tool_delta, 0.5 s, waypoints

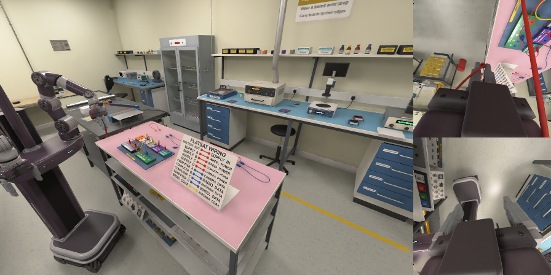R -865 556 609, 0 100 0, -22 0 -97, 94. L -692 457 1041, 34 87 -36, 71 1 71, 11. Base. Camera 773, -2 47 88, 100 3 0

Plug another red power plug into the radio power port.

R500501500 L499500500500500500489 B646432539
